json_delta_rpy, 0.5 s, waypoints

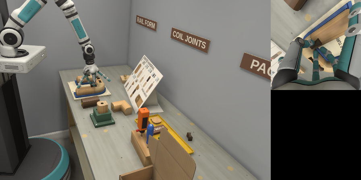R 493 141 874, 12 0 -99, -38 92 -4, 26, tips 0 -21 147, 109 -35 133, 13 17 147, -12 17 147, -110 -36 131. Base. Camera 706 -1211 1520, 6 89 -45, 100 -3 7

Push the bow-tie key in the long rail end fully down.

{"arm": {"position": {"x": -5.4, "y": 12.9, "z": 1.0}, "grip": 0.16, "thumb": {"thumb_x": 0.0, "thumb_y": -0.2, "thumb_z": -0.8}, "index": {"index_x": 3.9, "index_y": -1.3, "index_z": -2.8}, "middle": {"middle_x": 0.0, "middle_y": -0.2, "middle_z": 0.0}, "ring": {"ring_x": 0.3, "ring_y": 0.3, "ring_z": -0.5}, "little": {"little_x": -2.6, "little_y": -0.7, "little_z": -2.6}}, "base": {"forward": 0.0, "left": -0.2, "turn_left": 0.0}}
